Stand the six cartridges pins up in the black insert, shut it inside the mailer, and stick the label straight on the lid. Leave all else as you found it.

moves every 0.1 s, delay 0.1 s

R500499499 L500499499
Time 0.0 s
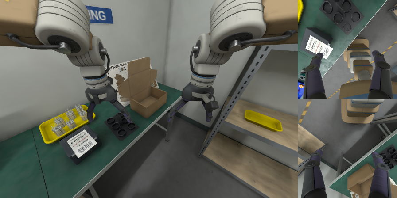C536 R539572313500600500400500501126t500426646i500574647e581493276 L464573313500600500600500500126t500575646i500426647e422494277 E500536

R500497499 L500497499
R500491498e501500506 L500492498e501496503
R500484498e502497510 L500484498e500491504
R500478499e501492510 L500478499e500485504
R500473499e498487507 L500473499e502481502
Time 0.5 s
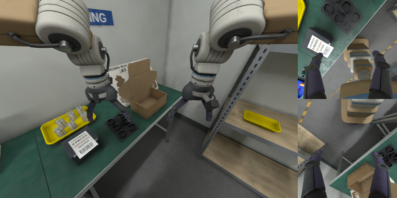C536 R539571314500600500400500500126t500426646i500574647e581496278 L464572314500600500600500500126t500575646i500426647e422496278 E500536

R500471498e498484505 L500472498e503480501
R500475498e498484504 L500475498e502481502
R500476499e497481502 L500475499e502481502
R500477499e497480501 L500477499e502481502
R500477499e498479500 L500477499e502481502
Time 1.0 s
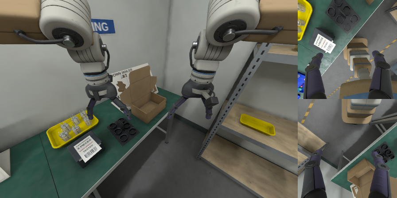C536 R539570315500600500400500501126t500426646i500574647e581498281 L464571315500600500600500500126t500575646i500426647e422496280 E500536

R500478498e498479500 L500477498e502482502
R500477499e497478500 L500476499e502481502
R500478498e498479500 L500478499e502482503
R500477499e498479501 L500478499e502482503
R500478499e498480501 L500478498e501483504
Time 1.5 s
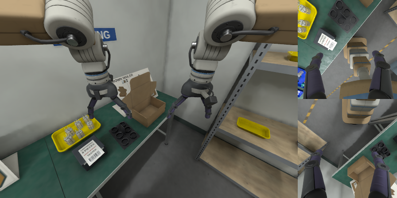C536 R539570316500600500400500501126t500426646i500574647e581498282 L464571316500600500600500500126t500575646i500426647e422498282 E500536

R500481499e499481502 L500481498e500485505
R500489498e500488503 L500489498e500492506
L500495499e501498504
hold
hold
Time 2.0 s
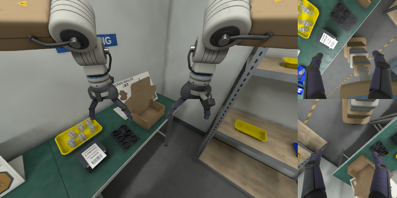C536 R539572317500600500400500500126t500426646i500574647e581499283 L464573317500600500600500500126t500575646i500426647e422500284 E500535

hold
hold
R506502495500494500500t500509500i500491500e506498497 L494504502t500491500i500510500
R513506492500487500500t500512500i500488500e514495493 L487510506500499500500t500488500i500512500e494501500
R522510489500478500500t500511500i500489500e522491487 L480517510500498500500t500489500i500511500e490500498
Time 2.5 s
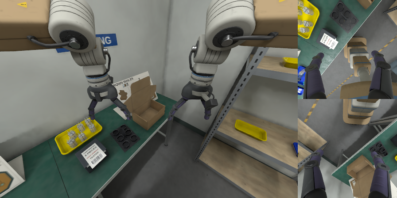C536 R541573316500600500400500495122t500431647i500569647e582499282 L463575318500600500600500500122t500570647i500432647e421500284 E500536

R528512485500472500500t500508499i500490499e525489483 L475520513501498500500t500492499i500510499e489501498
R533514482500469500500t500506500i500489500e530494484 L471523515501497500500t500493500i500511500e488505501
R533515482500468500500t500505500i500489500e531501487 L470524516t500494500i500511500e488510505
R534515483500467500500t500506500i500488500e533508491 L470524516500498500500t500494500i500512500
R534515483500466500500t500507500i500489500 L470525516500498500500t500493500i500512500
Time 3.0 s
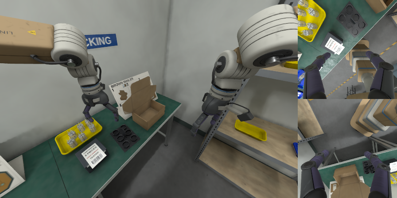C536 R558581308500600500419500441089t500444646i500550647e600497274 L448588326500600499600500504089t500555646i500450647e414504285 E500536

R533515483500467500500t500508500i500489500 L471524516501497500500t500493500i500512500
R533515482500467499500t500508500i500488500 L471524516501497500500t500492500i500512500
R533515482500467499500t500508500i500488500 L470523515501497500500t500492500i500511500
R533515483500468499500t500508500i500488500 L471523515501498500500t500492500i500505500
R531514484500469500500t500508500i500488500 L472523515501498500500t500492500i500504500e492525510
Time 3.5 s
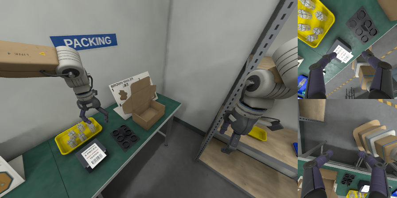C536 R573589300499600500460500408063t500455646i500535647e613502268 L434599334500600499600500509063t500545646i500465647e409511288 E500536

R529513485500471499500t500509500i500488500 L474521514501498500500t500489500e493526510
R521510488500478499500t500512500i500494500 L480516510t500497500i500508499
R514506491500485499500t500512500i500494500 L486510506501499501500t500486497i500524493
R507502495t500512500 L493504502t500496499i500505499
Rt500503499i500493498 Lt500498500i500494501
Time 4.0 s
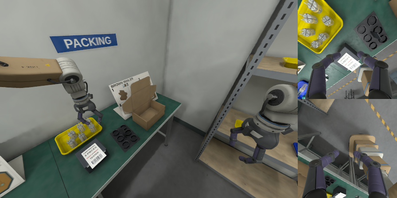C536 R584595294499600500499500400035t500471646i500522647e624508261 L424609340500600500599500511034t500531645i500480644e406520291 E500536

R500499499500500500500t500513496i500478492 L499499499
R499498499t500504499i500495499
Rt500513497i500486495
Rt500498502i500512504
hold
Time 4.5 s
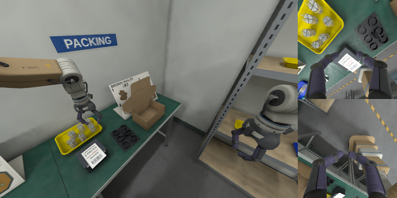C536 R585595294499600500499500400007t500484644i500507643e625508261 L423609341500600500599500511046t500532646i500469646e406520291 E500536

R499498498 L500498498
R499497498t500498501 L500497497
hold
hold
hold
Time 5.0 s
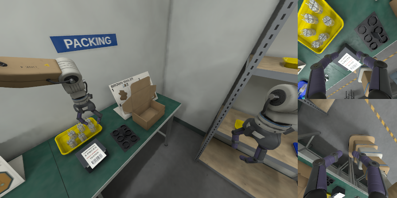C536 R585595294499600500499500400024t500479646i500520647e625508261 L424608340500600500599500511046t500532646i500469646e405520291 E500536

B501499501
B504497505
B509494512
B515491519
B520487526
B525483533
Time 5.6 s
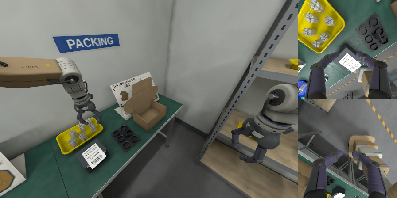C536 R585595295500600500499500400024t500479646i500520647e625508264 L424608341500600500599500511046t500532646i500469646e406520292 E500536

B529481538
B535478544
L500499499 B538476548
B541474553
B543473556
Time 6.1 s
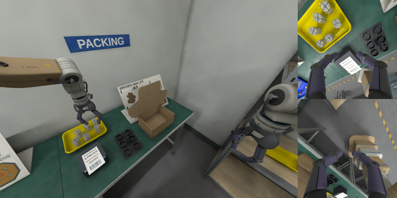C536 R585595295499600500499500400024t500479646i500520647e624508261 L424608341500600500599500511046t500532646i500469646e406520291 E500536

B547472559
B548471561
B549470562
B549470562
B549470562
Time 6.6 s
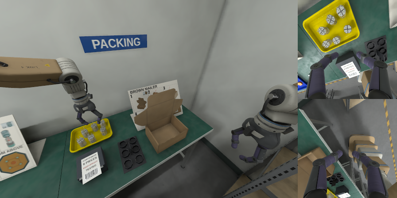C536 R584595294499600500499500400024t500479646i500520647e624508261 L424608340500600500599500511046t500532646i500469646e405520291 E500536

B547471560
B545472557
B542474554
B539475550
B535478545
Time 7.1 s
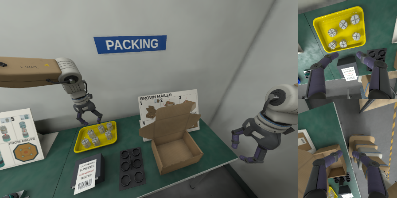C536 R584595294499600500499500400024t500479646i500520647e624508260 L423608340500600500599500511046t500532646i500469646e405520290 E500536

B532480540
B527483535
B522486528
B517489521
B512492515
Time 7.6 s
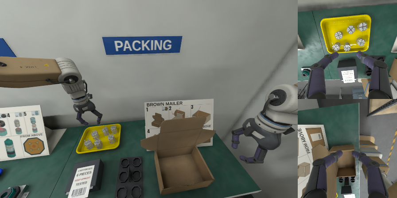C536 R584595294499600500499500400024t500479646i500520647e624508260 L423608340500600500599500511046t500532646i500469646e405520290 E500536

B506496508
hold
hold
hold
hold
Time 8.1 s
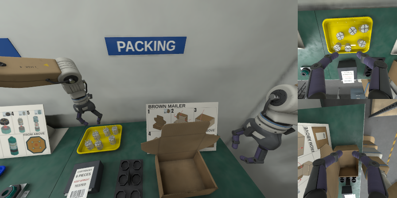C536 R585594294499600500499500400024t500479646i500520647e625508260 L424608340500600500599500511046t500532646i500469646e405520291 E500536

hold
E507510
E523532
E540556
E548567
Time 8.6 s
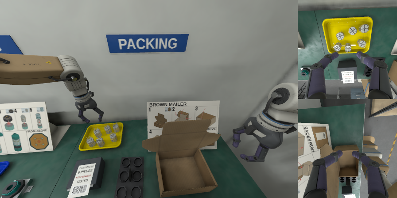C538 R586594292499600500497500400024t500479646i500520647e625507258 L426608342500600500600500509046t500532646i500469646e407519293 E502537

E539555
hold
hold
hold
hold
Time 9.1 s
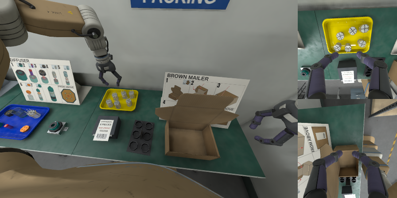C553 R596588279499600500479500402024t500479646i500520647e629502238 L448602356500600500600500491046t500532646i500469646e420513311 E512552

hold
hold
L501487498501496500500
L504477497502491501500
L510480495503481502500
L515491494504471503500
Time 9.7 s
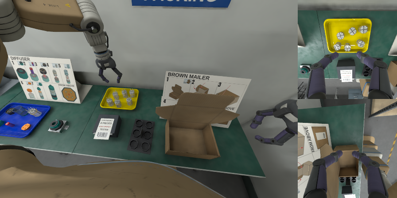C553 R597588279500600500479500402024t500479646i500520647e629502238 L450596356499600502600501500047t500532646i500469646e421510310 E512552

L517498494505466503500
L518499494505465503500e519501503
L518499493505464503500e524499502
L519500493506464503500e528496500
L518501493506464503500e530499500
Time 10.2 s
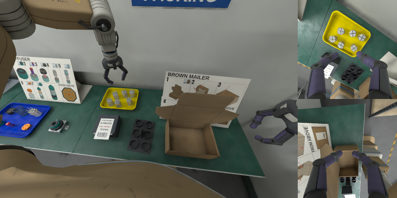C553 R597588279499600500479500402024t500479646i500520647e629502238 L458596353490599508582504557047t500532646i500469646e430510311 E512552

L517504494506465503500e532501500
L514516495504470502500e529510503
L511528496503477502500
L506537497502486501500
L502539498502493500500
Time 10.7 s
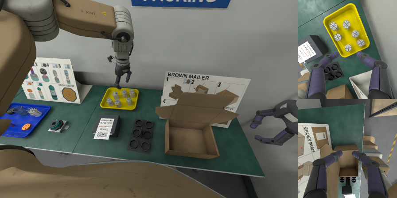C553 R596588279499600500479500402024t500479646i500520647e629502238 L466602352482598508545501589047t500532646i500469646e441513312 E512552

L500539498
L499537498
L499533498
L499526499
L499515499
